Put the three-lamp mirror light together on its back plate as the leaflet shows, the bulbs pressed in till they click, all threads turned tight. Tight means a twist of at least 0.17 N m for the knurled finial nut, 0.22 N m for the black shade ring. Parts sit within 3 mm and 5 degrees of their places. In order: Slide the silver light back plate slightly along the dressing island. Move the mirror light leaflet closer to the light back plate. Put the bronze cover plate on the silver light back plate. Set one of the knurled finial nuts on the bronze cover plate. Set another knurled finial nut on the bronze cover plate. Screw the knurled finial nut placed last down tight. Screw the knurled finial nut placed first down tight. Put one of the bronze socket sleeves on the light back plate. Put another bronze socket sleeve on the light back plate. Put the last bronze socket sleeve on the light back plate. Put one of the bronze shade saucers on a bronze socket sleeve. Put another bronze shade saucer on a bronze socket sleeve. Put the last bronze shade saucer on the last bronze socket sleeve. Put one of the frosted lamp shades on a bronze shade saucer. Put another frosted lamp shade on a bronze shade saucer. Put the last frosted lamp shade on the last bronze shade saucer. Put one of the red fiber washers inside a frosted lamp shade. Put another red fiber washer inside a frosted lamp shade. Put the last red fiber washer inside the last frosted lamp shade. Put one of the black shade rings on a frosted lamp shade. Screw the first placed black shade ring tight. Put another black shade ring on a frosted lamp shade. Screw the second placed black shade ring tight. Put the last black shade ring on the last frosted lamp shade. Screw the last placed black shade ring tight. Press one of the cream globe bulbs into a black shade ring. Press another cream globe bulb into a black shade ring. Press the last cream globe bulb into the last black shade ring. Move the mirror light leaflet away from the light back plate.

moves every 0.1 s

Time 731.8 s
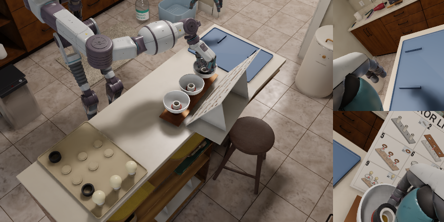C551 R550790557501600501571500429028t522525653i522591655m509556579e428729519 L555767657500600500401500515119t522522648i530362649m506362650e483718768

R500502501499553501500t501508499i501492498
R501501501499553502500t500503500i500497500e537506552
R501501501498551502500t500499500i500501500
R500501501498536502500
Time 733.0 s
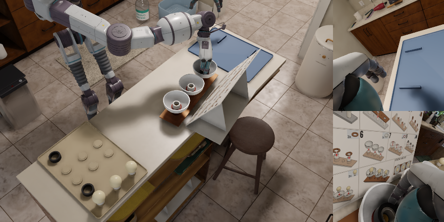C551 R550790558500600500491500400035t521520653i521597655m509555584e445733543 L555767657500600500401500515119t522522648i530362649m506362650e483718768

R500500500m499500507
Rm499500505
hold
R500500500500492500500m500500502
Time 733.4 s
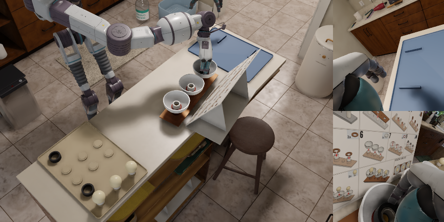C551 R550790558500600500491500400035t521520653i521596655m508554592e445733543 L555767657500600500401500515119t522522648i530362649m506362650e483718768

R500501499500472500500e483494469
R500501499501453500500
R498501498501444500500e464490445
R498501499501443500500
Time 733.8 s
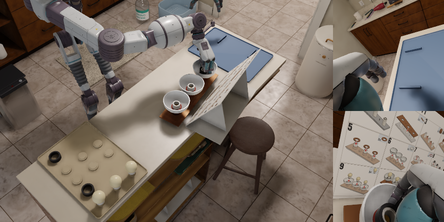C551 R550791558499600499545499411035t521520653i521596655m508554592e436730528 L555767657500600500401500515119t522522648i530362649m506362650e483718768

R499500500502443499500e461494453
R499500501503444499500
R500499500502447499500e471485468
R499500499502451499500e482466478
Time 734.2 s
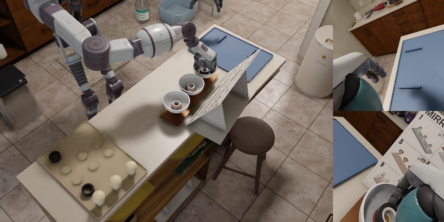C551 R550791558499600498595500469035t521520653i521596655m508554592e423726513 L555767657500600500401500515119t522522648i530362649m506362650e483718768

R500498498502459499500e490462486
R500498498503465499500e494477493
R500500500503468500500
R501498499502469499500
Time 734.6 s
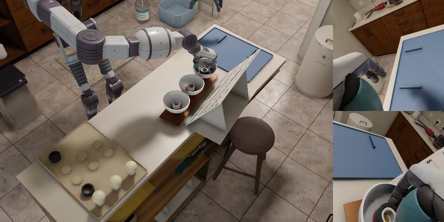C551 R550790558500600498598500522035t521520653i521596655m508554592e420715509 L555767657500600500401500515119t522522648i530362649m506362650e483718768

R500502499502469500500
R501501499502469500500e506526508
R501499500501469500500
R501500501501467500500
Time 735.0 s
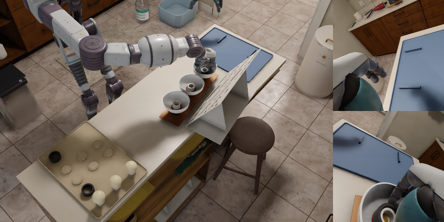C551 R550791557501600499579500562035t521520653i521596655m508554592e422726512 L555767657500600500401500515119t522522648i530362649m506362650e483718768

R501500501500463501500
R501501501500460501500t500501500i500498500
R501500501500461501500t500505500i501494500e536500543
R500501500500463501500
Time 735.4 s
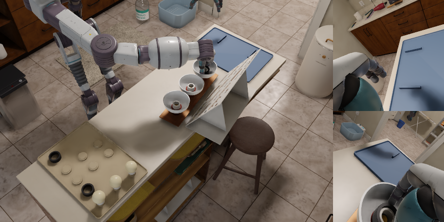C551 R550791557501600500536500593032t522521653i521594655m508554592e433732525 L555767657500600500401500515119t522522648i530362649m506362650e483718768

R500499500499464501500t499500500i501494500
R500500502499482502500t500502500i500496499
R500500502499509502500t500506499i500493498m500500497
R498500499499529501500t501510498i501492498m500500496e471504456
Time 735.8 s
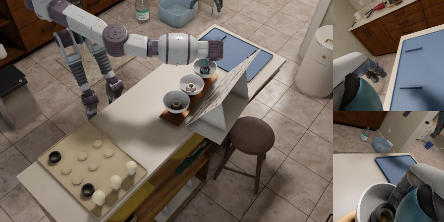C551 R550791558501600500509500600030t521521654i522589655m508554592e441730535 L555767658500600500401500515119t522522648i530362649m506362650e483718768

R497499498500536500500i501494499m500500496e463497449
R498499499501539500500t502510499i501492499m500500496
R499499501501540500500m500500496e466487459
R498500502501538499500i501489499m500500496
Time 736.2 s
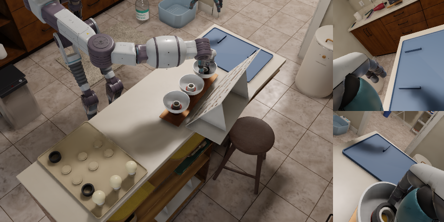C551 R550791557499600499556501583028t520524653i522590654m508554587e427727518 L555767657500600500401500515119t522522648i530362649m506362650e483718768

R498500501501535499500i501490499m500500496
R498500501501532499500e487471484
R499500501501531499500t504509499m500500496
R499500502500530499500
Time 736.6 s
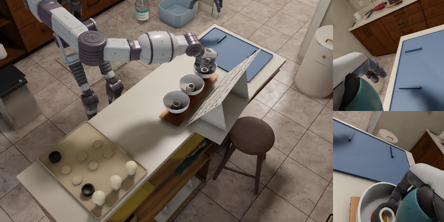C551 R550791557499600499588501547028t519524653i522590655m508554582e421716510 L555767657500600500401500515119t522522648i530362649m506362650e483718768

R498500502500530500500e497483497
R499500502500529500500m500501498e498503498
R499501502500531500500e498521499
R499501503499536500500e502537505
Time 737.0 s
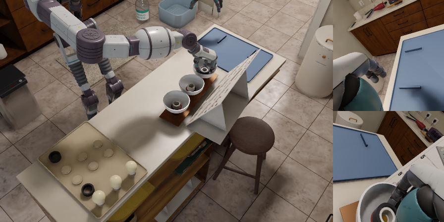C551 R550791557500600500600500507028t520524653i522590655m508555579e420715509 L555767657500600500401500515119t522522648i530362649m506362650e483718768

R500500503499543500500e508552514
R500501503499550500500e517546524
R501501503499554500500
R501500503498557501500
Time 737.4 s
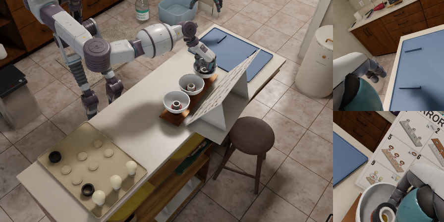C551 R549791557500600501584500446028t521524653i522590655m508555578e426732517 L555767657500600500401500515119t522522648i530362649m506362650e483718768

R502500503498558501500t503507499i501490498e540499548
R502500503498558501500t502504499i501496499e542495554
R502500502498557501500t500501500i500501500e541497559
R502500503498543502500t501500500e531497550
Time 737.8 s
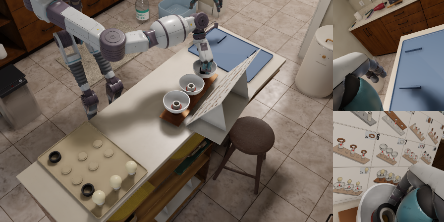C551 R549791557501600501519501402029t520523653i522590655m508555578e441732536 L555767657500600500401500515119t522522648i530362649m506362650e483718768

R501500502498521502500i500501500
R500500500498492501500t501499500
R499500500499465500500t501498500i499500500e481493465
R499500499500449500500t500496500i499502500
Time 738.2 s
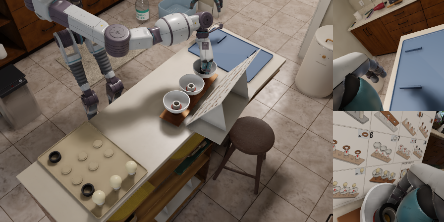C551 R550791558500600500504500400031t520523653i522593655m508555578e441730537 L555767657500600500401500515119t522522648i530362649m506362650e483718768

R498500500501444500500t500498500i500503500e464489446
R499500500502443499500t500499500m500500502
R500499500502443499500m500499507e461494455
R500499500502445499500
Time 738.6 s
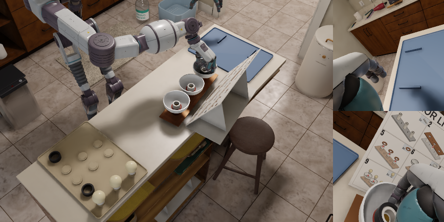C551 R550792558499600498581500441035t521520653i521596655m508555581e427727517 L555767657500600500401500515119t522522648i530362649m506362650e483718768

R500498500502449499500t501500500m500500507e473495473
R499500500503454499500m500500507e481486480
R501498498503461499500m500500507e489484487
R501498498502466499500e495484493
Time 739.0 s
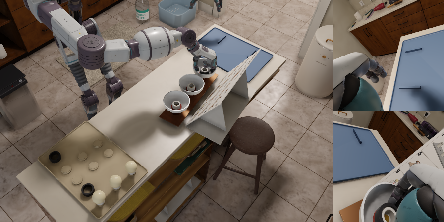C551 R549791557499600498600501503035t521520653i521596655m508554591e420721510 L555767657500600500401500515119t522522648i530362649m506362650e483718768

R501501500502469499500e500490498
R501498499502469499500
R501499500502469500500
R500500500502469501500e508526511
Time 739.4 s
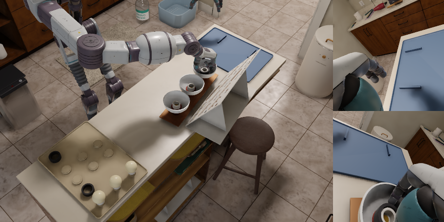C551 R549791558500600499591500541035t521520653i521596655m508554592e420723510 L555767657500600500401500515119t522522648i530362649m506362650e483718768

R501499500501468500500
R501500500501465500500
R501501501501462501500e527515531
R501500501500461501500t500502500i500497500
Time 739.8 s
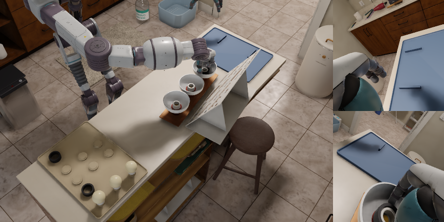C551 R549791557501600500562500578035t521520653i521596655m508554592e427731518 L555767657500600500401500515119t522522648i530362649m506362650e483718768

R501499501500462501500t500505500i500495500
R501500501500463501500i500495500
R501500501499467501500t500504500i501494500
R501500501499490501500t500501500i501497500e514492521
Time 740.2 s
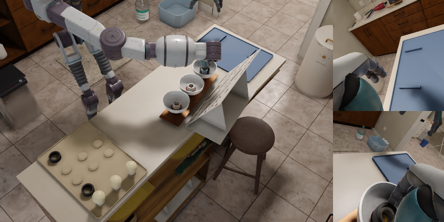C551 R550791557501600501508499600029t522523653i522592655m508554592e441731537 L555767657500600500401500515119t522522648i530362649m506362650e483718768

R500500501499516502500t500505499i501494499m500500498
R498500499500532501500t500510499i500493499m500499496e468501453
R497500499500537500500
R498499500501540500500t502511499i501492499m500500496e464492454
